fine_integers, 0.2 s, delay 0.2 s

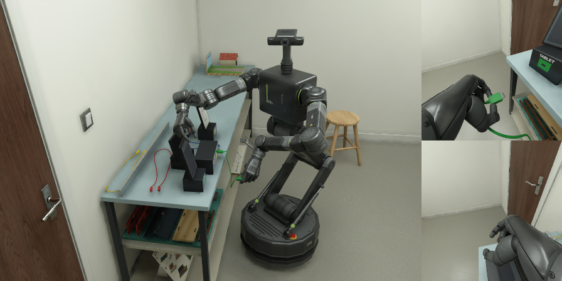R 656 24 287, -18 64 -74, 96 27 0, 17, tips 15 24 124, 15 69 125, 7 44 74, -10 40 66, -22 39 59. L 460 144 17, 33 -32 -89, -73 -68 -3, 5, tips 18 -32 107, 18 -59 108, 6 -45 63, -10 -43 56, -22 -42 51. Base. Camera 1453 1301 1078, -51 -72 -47, -80 60 -5
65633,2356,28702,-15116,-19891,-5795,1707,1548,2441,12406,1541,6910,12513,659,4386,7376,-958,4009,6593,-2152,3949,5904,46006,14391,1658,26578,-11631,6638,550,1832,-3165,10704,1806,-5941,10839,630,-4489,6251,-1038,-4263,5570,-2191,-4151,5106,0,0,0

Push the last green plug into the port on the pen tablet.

65591,2360,28724,-15116,-19890,-5799,1668,1566,2449,12407,1534,6885,12508,656,4395,7396,-961,4029,6527,-2135,3948,5907,47213,13811,1673,26579,-11637,6646,0,2119,-5624,9092,2448,-3305,8996,628,-4485,6248,-1013,-4249,5570,-2128,-4104,5192,-9,-5,2
